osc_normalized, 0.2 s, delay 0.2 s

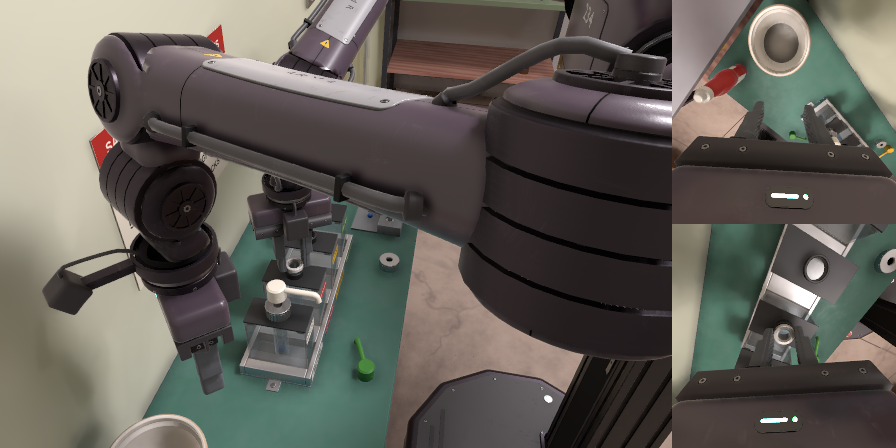R 471 85 874, -1 0 -100, -86 -50 1, 27. L 483 363 994, 0 0 -100, 65 -76 0, 51. Base. Camera 285 657 1434, 16 -76 -63, -98 -21 0

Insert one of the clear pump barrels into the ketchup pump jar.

[-0.002, -0.005, -0.002, 0.000, 0.000, 0.000, 0.23, 0.000, 0.000, 0.000, 0.000, 0.000, 0.000, 0.07, 0.000, 0.000, 0.000]
